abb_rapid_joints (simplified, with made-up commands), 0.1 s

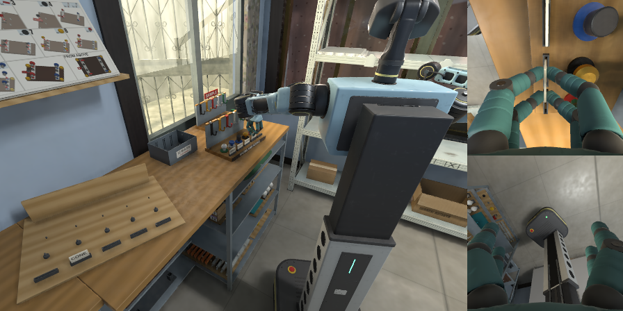R joints 122 84 -110 132 -80 96 1, 347 -301 271, 0 0 -100, -68 -73 0, 112, tips 19 -66 131, 19 66 131, -19 66 131, -19 -66 131. L joints 58 53 -64 68 -107 83 71, 537 403 78, 0 0 -100, 51 86 0, 0, tips 19 7 131, 19 -7 131, -19 -7 131, -19 7 131. Torso joints 824. Base. Camera -724 375 676, 85 10 -52, 12 -99 0
T_ROB_R: MoveAbsJ [121.6,84.2,-109.9,132.1,-79.9,96.4,1.1], v10, fine, tool0;
T_ROB_R: g_MoveTo 111.7;
T_ROB_R: Set_thumb [18.6,-65.9,131.1];
T_ROB_R: Set_index [18.6,65.8,131.2];
T_ROB_R: Set_middle [-18.6,65.7,131.2];
T_ROB_R: Set_ring [-18.6,-65.8,131.2];
T_ROB_L: MoveAbsJ [58.2,52.6,-63.8,67.8,-107.5,83.2,71.2], v10, fine, tool0;
T_ROB_L: g_MoveTo 0.0;
T_ROB_L: Set_thumb [18.7,7.0,130.7];
T_ROB_L: Set_index [18.6,-7.1,131.0];
T_ROB_L: Set_middle [-18.6,-7.0,130.6];
T_ROB_L: Set_ring [-18.6,7.2,130.7];
Set_torso [824.4];
Set_base [0.0,0.0,0.0];

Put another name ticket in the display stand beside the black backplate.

T_ROB_R: Set_index [18.6,65.7,131.2];
T_ROB_R: Set_ring [-18.6,-65.7,131.2];
T_ROB_L: MoveAbsJ [57.7,52.1,-64.1,66.7,-107.6,82.3,70.5], v50, fine, tool0;
T_ROB_L: Set_thumb [18.7,-0.9,126.7];
T_ROB_L: Set_index [18.6,6.0,124.2];
T_ROB_L: Set_middle [-18.6,4.8,124.7];
T_ROB_L: Set_ring [-18.6,-4.7,124.8];
Set_base [0.0,-0.2,0.0];
